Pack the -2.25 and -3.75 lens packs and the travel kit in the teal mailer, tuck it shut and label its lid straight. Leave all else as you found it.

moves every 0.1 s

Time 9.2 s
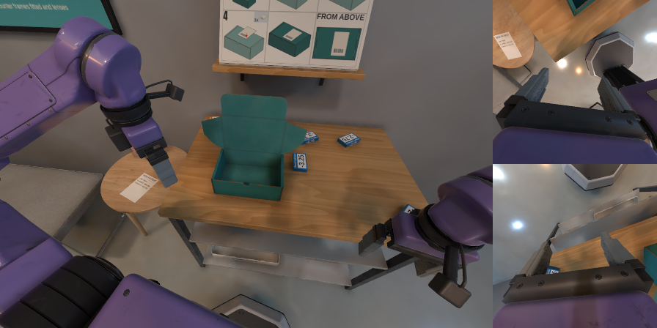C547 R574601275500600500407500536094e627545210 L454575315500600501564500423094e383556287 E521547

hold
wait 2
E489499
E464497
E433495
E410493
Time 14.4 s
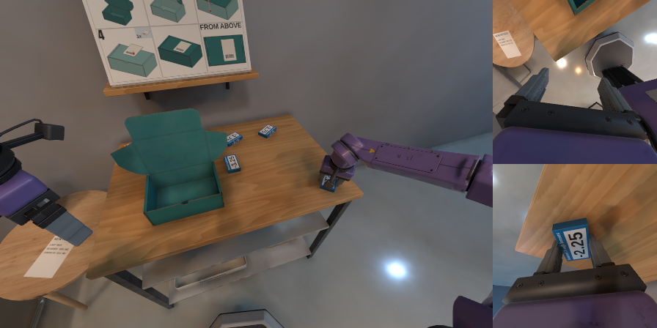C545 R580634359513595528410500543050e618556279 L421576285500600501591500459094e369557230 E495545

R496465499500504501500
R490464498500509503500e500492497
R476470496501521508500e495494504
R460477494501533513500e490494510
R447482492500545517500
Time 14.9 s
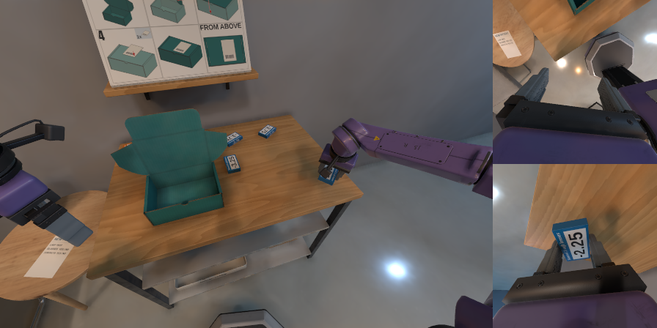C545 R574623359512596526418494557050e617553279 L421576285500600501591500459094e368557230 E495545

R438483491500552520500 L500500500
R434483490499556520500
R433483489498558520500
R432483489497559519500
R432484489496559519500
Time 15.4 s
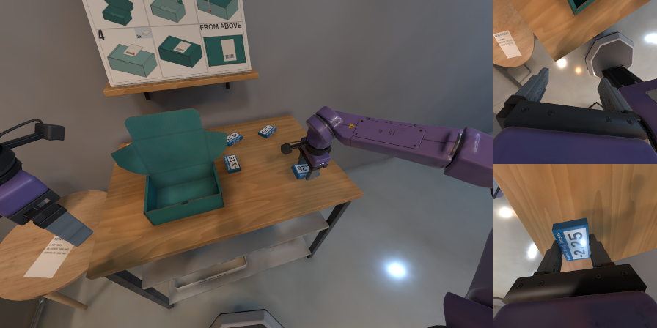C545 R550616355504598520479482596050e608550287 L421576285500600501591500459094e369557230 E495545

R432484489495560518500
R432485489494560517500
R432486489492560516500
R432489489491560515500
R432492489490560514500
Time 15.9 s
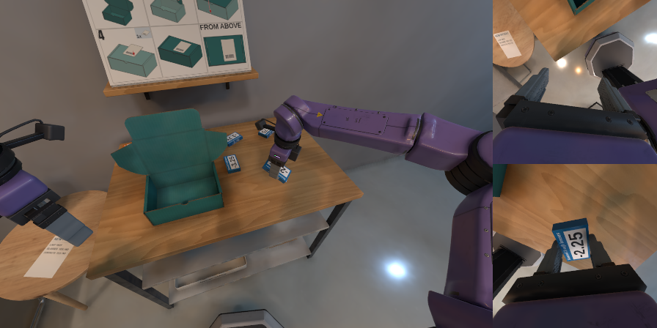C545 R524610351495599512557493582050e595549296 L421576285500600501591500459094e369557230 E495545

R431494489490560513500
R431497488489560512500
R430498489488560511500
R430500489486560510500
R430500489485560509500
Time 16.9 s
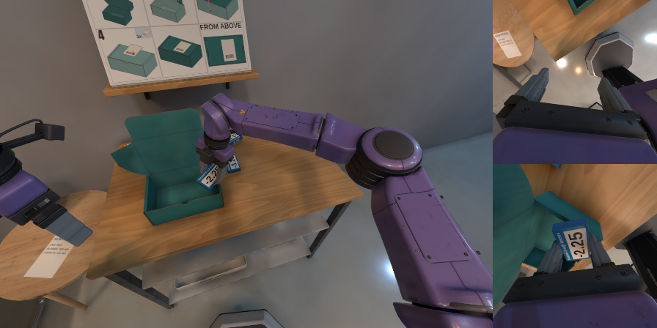C545 R472609343477597496579516440050e559556307 L421576285500600501591500459094e369557230 E495545

R438499490482553503500
R448500492484544502500
R459499494487534502500
R475500497492522501500
R487500499
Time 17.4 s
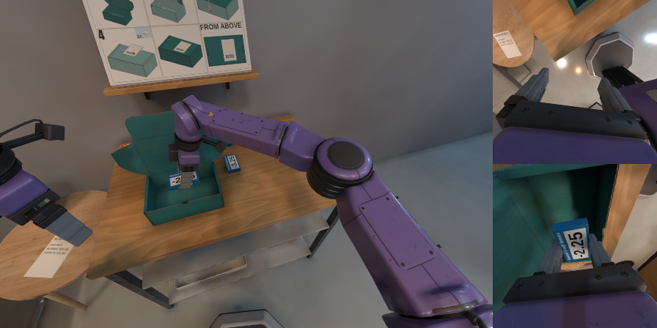C545 R452609340471595490534501406050e542560305 L421576285500600501591500458094e369557230 E495545

hold
hold
hold
hold
R500511501
R499522502
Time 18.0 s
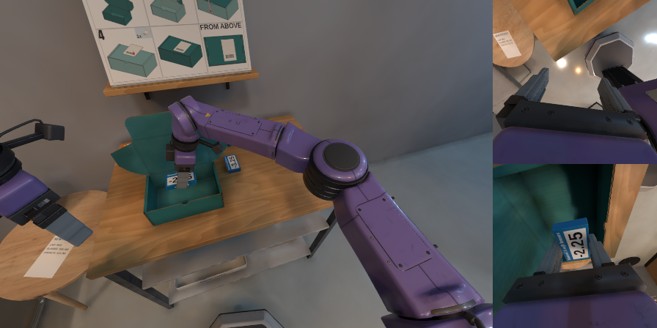C545 R451609340470595491530500404050e541560304 L421576285500600501591500459094e369557230 E495545

R499534503
R498540504
R498542504
R498542503
R498536502
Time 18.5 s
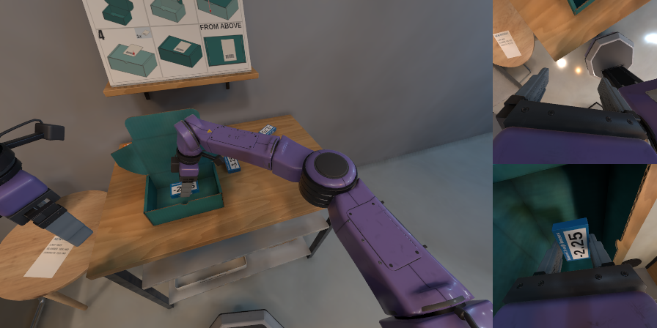C545 R450623341471595491530500405050e539568305 L421576285500600501591500459094e369557230 E495545

R499530502
R500523502
R500520501
R500513500
R500508499500500500518
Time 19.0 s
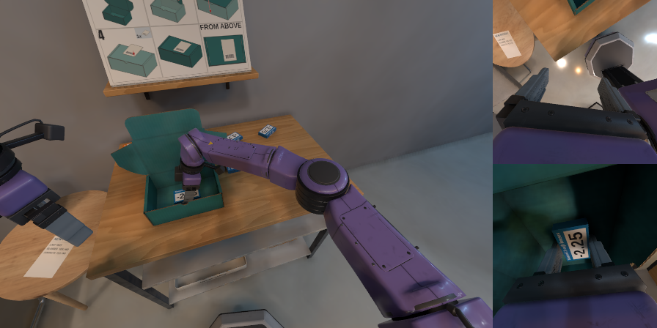C545 R450633342471595491530500405050e538573305 L421576285500600501591500459094e369557230 E495545

hold
hold
hold
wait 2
R500485499
R501470498
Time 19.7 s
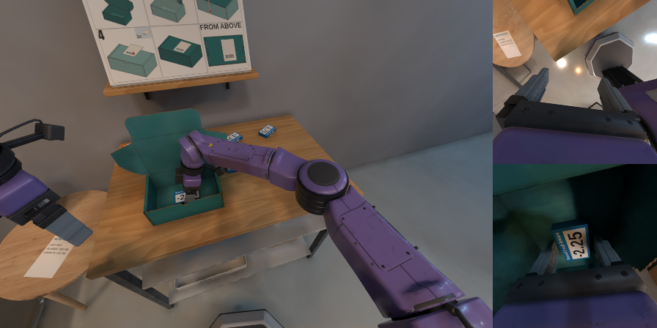C545 R450633341471595491530500405068e539573305 L421576285500600501591500459094e369557230 E495545

R501453497
R502444496
R505440495
R511441492
R528453486500500498500
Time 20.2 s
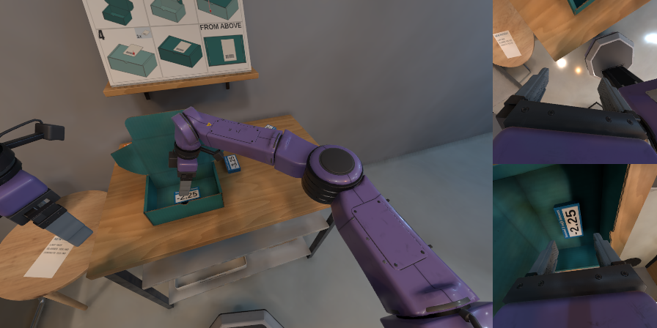C545 R451614340471595491530500404068e541563305 L421576285500600501591500459094e369557230 E495545

R545467480501500496500
R561482475501500494500
R570491472502500493500
R574496471502500493500
R575498470501500493500
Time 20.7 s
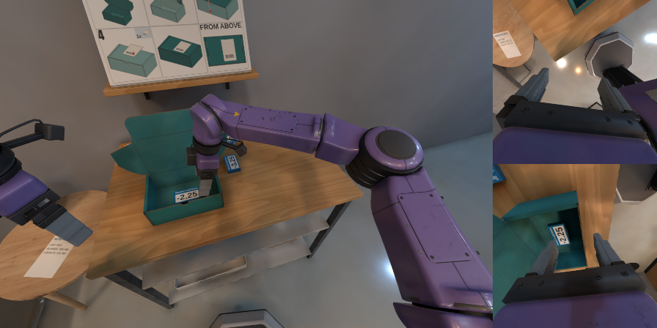C545 R472605331476597494529501404068e564554306 L421576285500600501591500459094e369557230 E495545

R575498470501500493500
R575499470501500492500
R575498470501499492500
R575499470501499492500e562496475
R575498470501499492500
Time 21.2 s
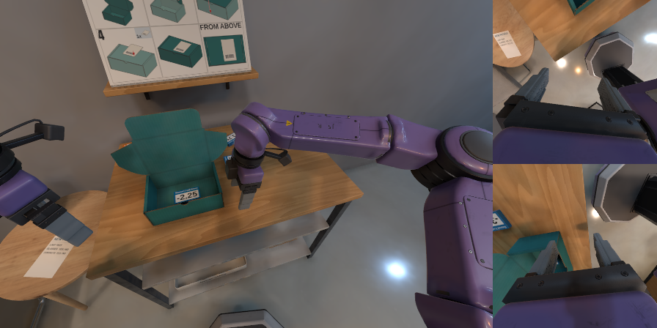C545 R500604320485599496529501404068e589551300 L421576285500600501591500459094e369557230 E495545

R575499470501500492500
R575498470501500492500
R574498470501500493500
R574498471501500493500
R571499472501500493500
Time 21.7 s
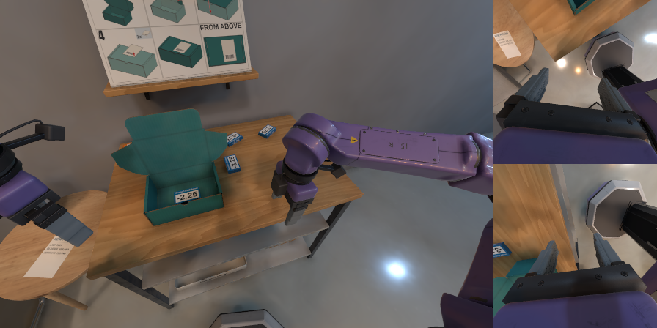C545 R528603309493600499529501404068e612552285 L421576285500600501591500459094e369557230 E495545

R562499475501500493500
R551499479501500494500
R533500486
hold
hold
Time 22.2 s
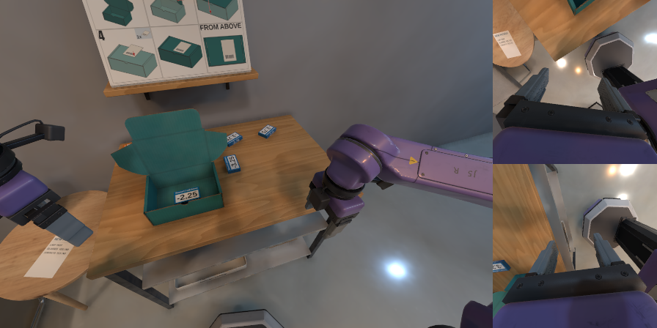C545 R546603302499600500529501404068e624556270 L421576285500600501591500459094e368557230 E495545

hold
R501500500
hold
B500500501
B502500507
B505500519
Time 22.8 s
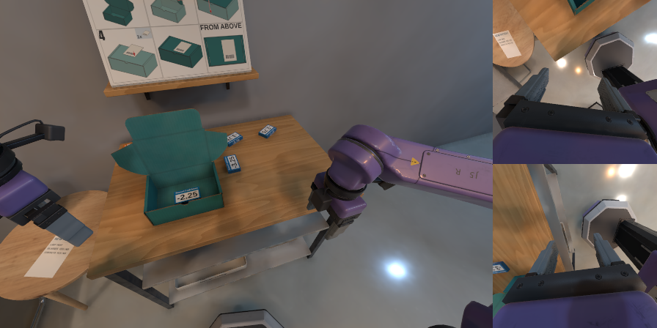C545 R546603302500600500529500404068e624556270 L421576285500600501591500459094e368557230 E495545

B509500534
R499500501 L499501500 B512501548
R498500501 L499500500499499500500 B515501560
L499500499 B518501569
R499500500500499500500 B520501576
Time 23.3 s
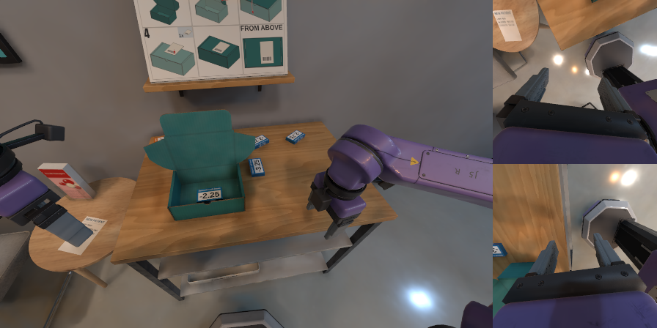C545 R546603302500600500529500404068e624555270 L421576285500600500591500459094e368557230 E495545

R499500501 B521502581
B521502583
L499500499 B521502581
B520501575
B518501569
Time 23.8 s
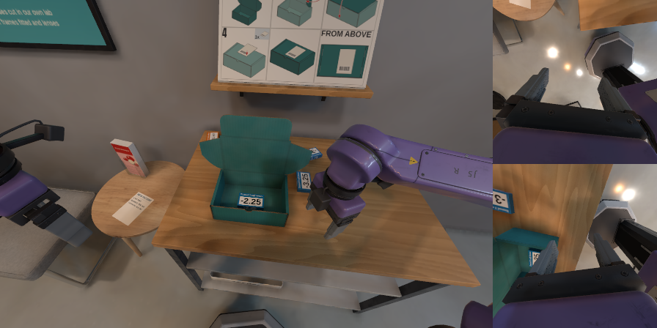C545 R546603302500600500530500405068e624555270 L421576285500600500591500459094e369557230 E495545

B516501561
B513501551
R501500499 B510501537
L501500500 B505500521
hold
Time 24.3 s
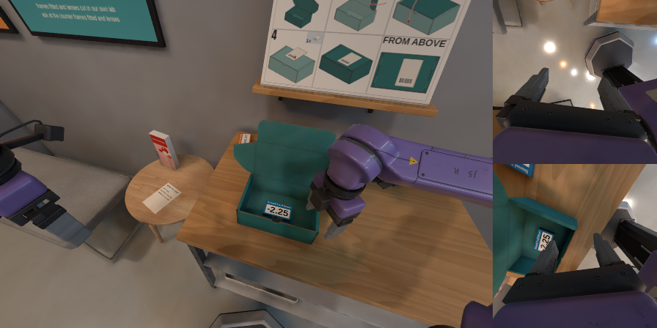C545 R546603302500600500530500405068e624555270 L421576285500600500591500459094e369557230 E495545

R502499498500501500500 L502499500500501500500
hold
hold
hold
R500500500
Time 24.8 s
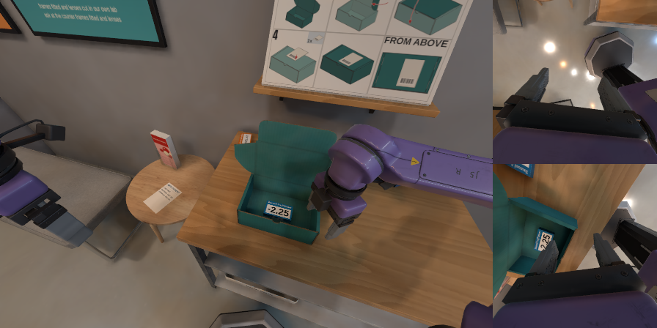C545 R547603301500600500529500404068e624556270 L421576285500600500591500459094e369557230 E495545

L500500500
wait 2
R512504504500503506500 L500500500
R525509509500507512505
R541515514499512520500
R553518518499515525504
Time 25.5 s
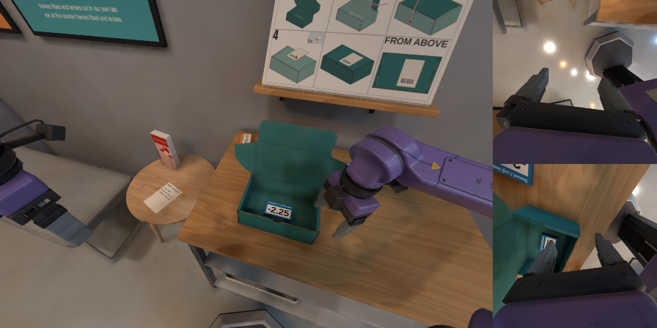C545 R554605304487599500522503403078e629562262 L421576285500600500591500459094e369557230 E495545

R559520520498516528500
R562520522497517529500
R561521525495516529500
R559522530494515528500
R551525541496511520500
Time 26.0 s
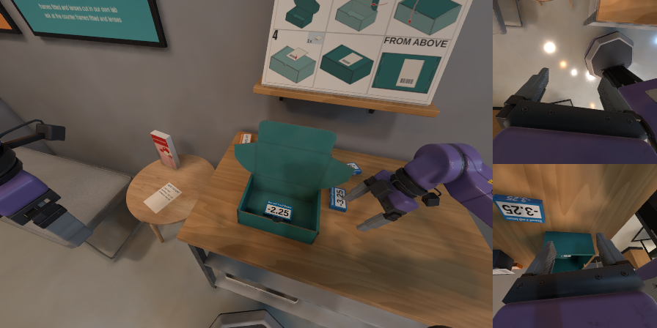C545 R576613314451587501500501400078e634580237 L421576285500600500591500459094e368557230 E495545

R543526551498507512503
R534526561
R529524567
R526520571
R525516572
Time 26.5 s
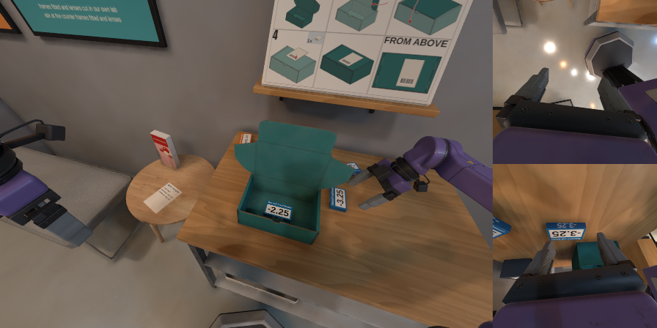C545 R590622336444583502496499400081e633573250 L421576285500600500591500459094e369557230 E495545

R524512573
R523510574
R523509574
R522508572
R518507563
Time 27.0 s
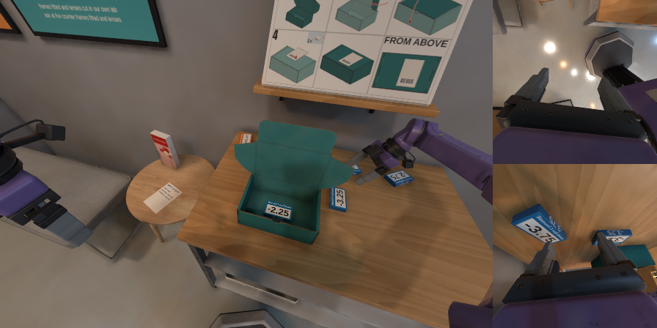C545 R600626363445583501496499400081e621566278 L421576285500600500591500459094e369557230 E495545

R513505551501500499500
R506503534
hold
hold
R498499503
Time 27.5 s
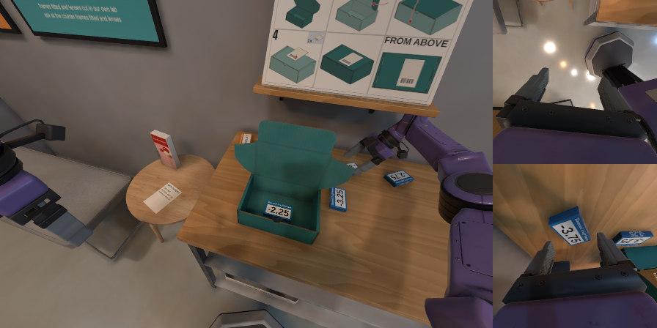C545 R603627374445584502496500400081e606570294 L421576285500600500591500459094e369557230 E495545

hold
hold
hold
hold
R499507500
R499514500
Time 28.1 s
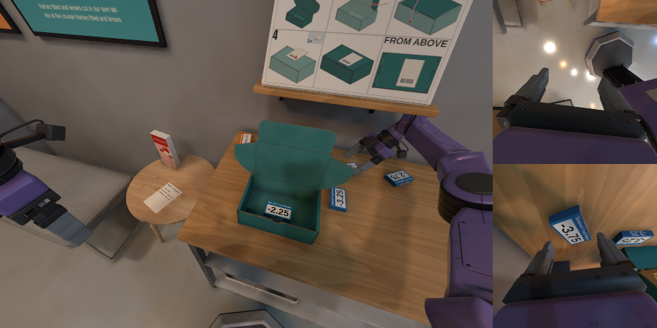C545 R602627374445584502496500400081e606570294 L421576285500600500591500459094e369557230 E495545

R499519500
R500520500
R500514500
hold
R500503500
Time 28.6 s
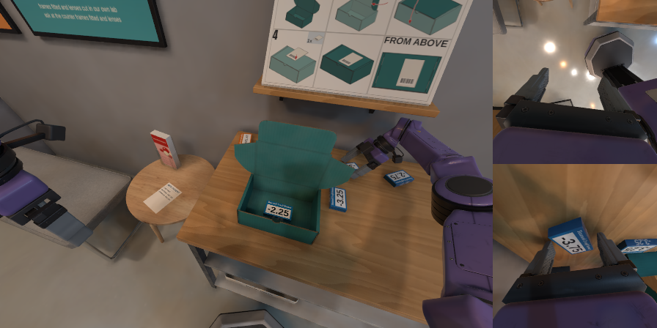C545 R602634374445584502496500400081e605574295 L421576285500600500591500459094e369557230 E495545

hold
hold
R500500500500501500462
hold
hold
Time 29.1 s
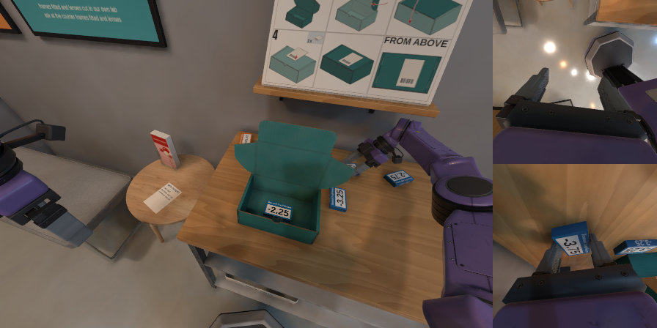C545 R602634374445584502496500400051e605574295 L421576285500600500591500459094e369557230 E495545

R500500500500500500500
hold
hold
R500500500500500500490
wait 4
R500488498
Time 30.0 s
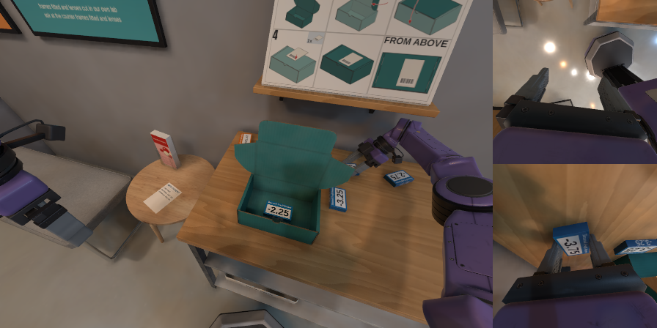C545 R602634374446584502495500400050e605574295 L421576285500600500591500459094e369557230 E495545

R499477495
R495474483
R490478469
R485486454
R480489442e552495433
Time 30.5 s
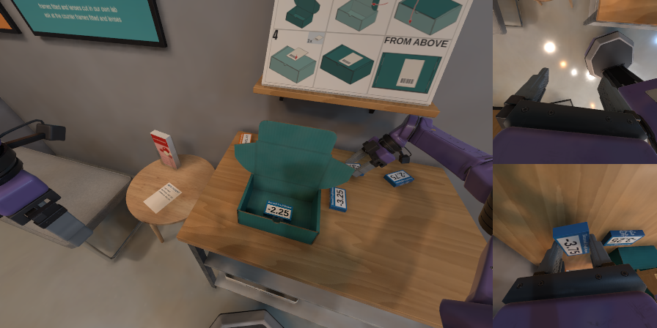C545 R600626365446584503495500400050e616566284 L421576285500600500591500459094e369557230 E495545

R476490433e548504428
R474490429
R474488427
R475487427
R475484428
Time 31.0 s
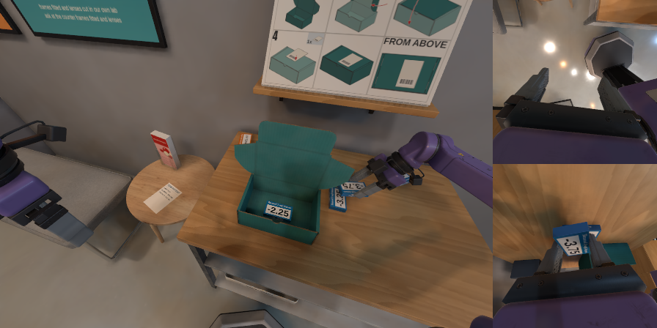C545 R590623339446584503495501400050e632571257 L421576285500600500591500459094e369557230 E495545

R475481429
R475477430
R476474431499500500500
R474471435499502500500
R469471441499505500500
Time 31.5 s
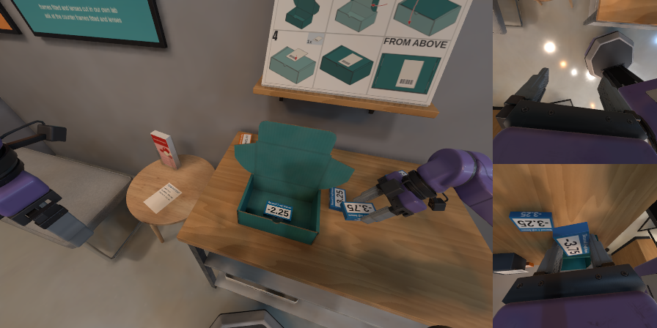C545 R580614313446584504494501400050e634582234 L421576285500600500591500459094e368557230 E495545

R459475458499507500500
R447483483499508500500
R437491506499508500500
R432497522499508500500
R430499529499509501500
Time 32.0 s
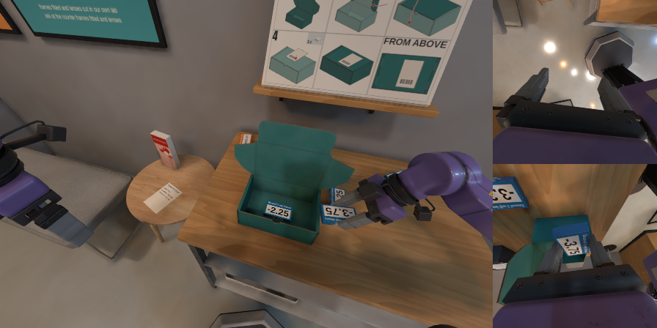C545 R560609310448585509484500401050e634583235 L421576285500600500591500459094e368557230 E495545

R430499531500509501500
R430499532500509502500
R430500532501509501500
R436500530501508502500e474457563
R445500525501507501500e475469553
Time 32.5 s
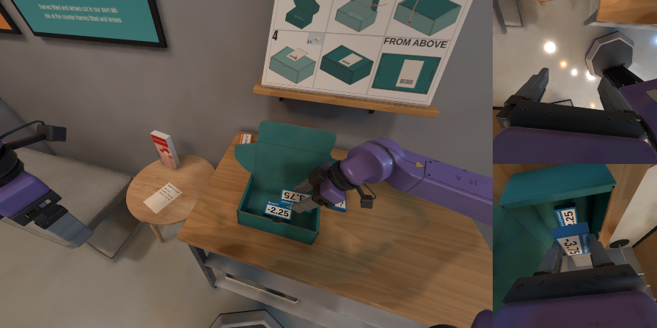C545 R534608321449585515473500404050e630564260 L421576285500600500591500459094e369557230 E495545

R459500518e480481538
Re486489523
R488500505
hold
hold
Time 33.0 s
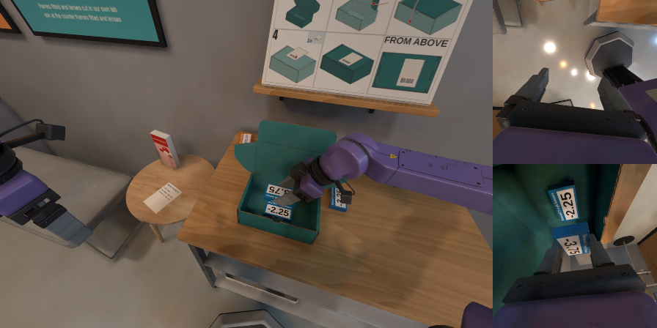C545 R526608325448584517470500405050e625558270 L421576285500600500591500458094e369557230 E495545

hold
R500500501
hold
R501506501
R503518502
R504531503
R505541504
